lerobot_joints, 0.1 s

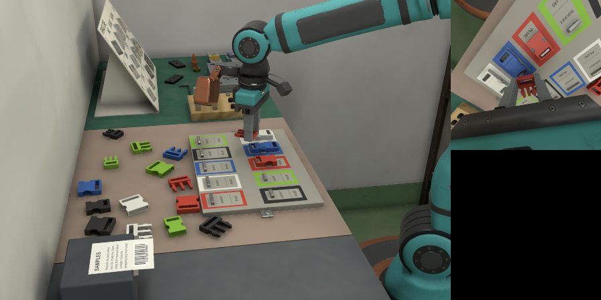R joints 31 -13 123 0 70 5, 443 -229 65, 1 -1 -100, 59 81 0, 33. Camera 756 857 614, -20 -86 -47, -97 23 -1
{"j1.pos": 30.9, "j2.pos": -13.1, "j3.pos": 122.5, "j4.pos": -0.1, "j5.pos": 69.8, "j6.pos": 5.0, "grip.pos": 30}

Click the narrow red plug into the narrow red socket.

{"j1.pos": 29.6, "j2.pos": -20.5, "j3.pos": 128.2, "j4.pos": 0.0, "j5.pos": 72.3, "j6.pos": -11.7, "grip.pos": 17}
